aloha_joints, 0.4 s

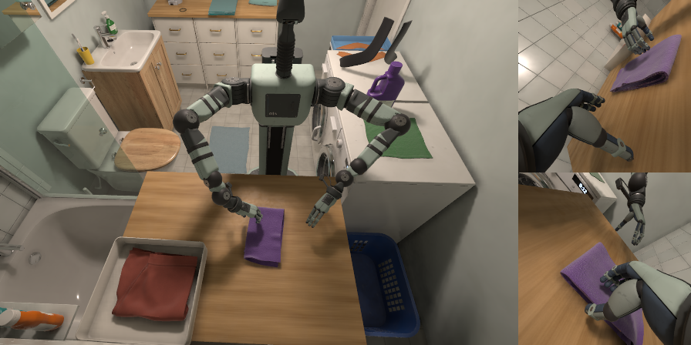R joints 106 32 39 86 9 -32 -103, 521 -126 867, 0 4 -100, 11 99 4, 44, tips 13 11 104, 18 67 105, 4 68 105, -11 68 102. L joints 87 59 63 112 1 14 -96, 526 140 886, 30 -25 -92, -70 60 -39, 81, tips 13 10 103, 17 -88 104, 4 -90 106, -11 -91 102. Torso joints 740. Base. Camera 974 -80 1821, -58 -1 -81, -2 100 0
[1.520, 1.027, 1.104, 1.948, 0.023, 0.249, -1.674, 1.00, 0.013, 0.010, 0.103, 0.017, -0.088, 0.104, 0.004, -0.090, 0.106, -0.011, -0.091, 0.102, 1.857, 0.561, 0.685, 1.505, 0.150, -0.550, -1.798, 0.54, 0.013, 0.011, 0.104, 0.018, 0.067, 0.105, 0.004, 0.068, 0.105, -0.011, 0.068, 0.102, 0.740, 0.000, 0.000, 0.000]

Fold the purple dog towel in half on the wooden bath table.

[1.520, 1.028, 1.104, 1.948, 0.022, 0.248, -1.675, 0.99, 0.012, 0.010, 0.103, 0.017, -0.090, 0.104, 0.004, -0.090, 0.106, -0.011, -0.090, 0.102, 1.820, 0.538, 0.677, 1.478, 0.136, -0.540, -1.807, 0.54, 0.013, 0.012, 0.104, 0.017, 0.067, 0.105, 0.004, 0.067, 0.105, -0.011, 0.068, 0.102, 0.740, 0.000, 0.000, 0.000]
